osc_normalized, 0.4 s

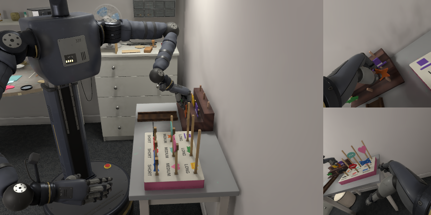R 545 -211 126, -39 80 -46, 88 47 8, 96, tips 15 -12 123, 21 106 124, 4 106 125, -13 107 122, -28 104 102. L 418 399 118, 14 15 -98, -66 -72 -21, 0, tips 15 -40 125, 16 -55 126, 7 -44 64, -10 -42 56, -22 -41 51. Base. Camera 1164 -497 719, -64 62 -46, 70 71 -1

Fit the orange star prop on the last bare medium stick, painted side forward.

[0.000, 0.000, 0.000, 0.000, 0.000, 0.000, -1.00, 0.000, 0.000, 0.000, 0.000, 0.000, 0.000, 0.000, 0.000, 0.000, 0.000, 0.000, 0.000, 0.000, 0.000, 0.000, 0.136, -0.374, 0.348, -0.005, -0.023, 0.023, 1.00, 0.006, -0.001, 0.003, 0.000, 0.000, 0.000, 0.000, 0.000, 0.000, -0.006, -0.011, -0.003, 0.000, 0.000, 0.000, 0.000, 0.000, 0.000]
